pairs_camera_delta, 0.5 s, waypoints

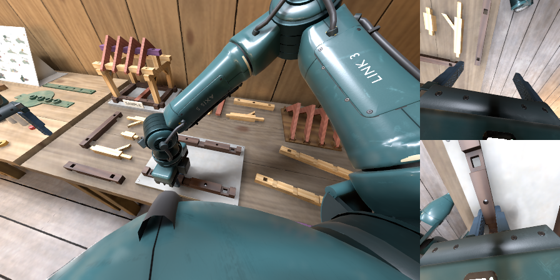R -100 123 441, 1 67 75, 25 -72 64, 23. L -451 20 331, 0 67 75, -25 72 -64, 110. Base. Head -15 48. Camera 442, 0 -67 -74

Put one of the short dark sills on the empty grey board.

R: position x=+1 y=+1 z=+1 grip=+15 | L: position x=+0 y=+0 z=+0 | base forward=+0 left=+0 turn_left=+0.0 | head pan=+0.1 tilt=-0.1
